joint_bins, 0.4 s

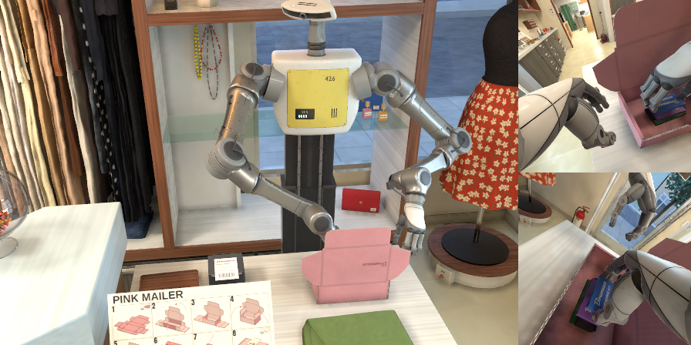R joints 67 28 -108 97 51 -19 15, 494 70 70, 0 0 -100, 1 100 0, 69, tips 12 7 134, 25 92 135, 7 93 135, -12 88 132. L joints -1 51 -41 127 9 -56 75, 463 240 131, 2 -34 -94, -99 -12 3, 49, tips 13 -18 134, 25 -84 135, 7 -84 135, -12 -85 132. Torso joints 920. Base. Camera 1850 -230 1118, -89 1 -45, 2 100 -3

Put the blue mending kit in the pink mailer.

125 125 127 122 128 130 126 133 128 128 128 128 128 128 128 128 128 128 128 128 128 128 128 128 128 129 128 122 128 128 128 128 128 128 128 128 128 128 128 128 128 128 128 128
